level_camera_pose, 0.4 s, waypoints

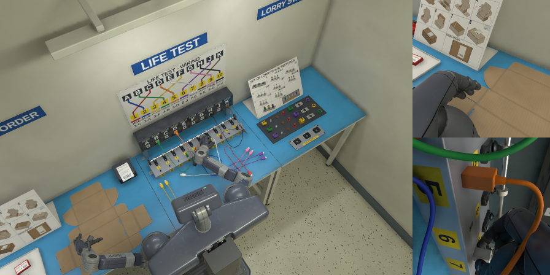R -44 1805 1121, 66 60 45, -54 -4 84, 3, tips 8 38 122, 15 66 126, 7 45 62, -10 43 56, -22 42 51. L -696 1675 464, 10 77 63, 99 0 -15, 96, tips 15 12 123, 21 -106 124, 4 -106 125, -13 -107 122, -28 -104 102. Base. Camera 1855, -4 84 54, 100 5 0
R489951530566560545446496584003t500500500i500500500m500500500r500500500l500500500 L326919366510577563599500485096t500500500i500500500m500500500r500500500l500500500 B500500500

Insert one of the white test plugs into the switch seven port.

R489951531567561543446499584006t499499499i500506500
